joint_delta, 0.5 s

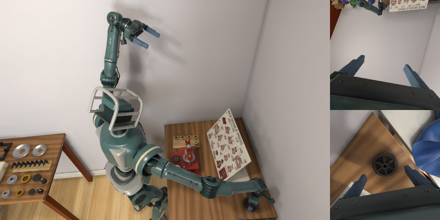R joints 89 71 -123 48 -65 64 42, 402 -661 847, 1 0 -100, -94 -34 -1, 106. L joints 165 -12 127 24 113 106 155, 346 19 1670, 33 -86 -39, 91 40 -10, 110. Torso joints 415. Base. Camera -203 -772 2212, 39 55 -73, 74 -66 -10

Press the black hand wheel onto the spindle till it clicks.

R378440527398586459439500 L500500500501500500500500 B500500500
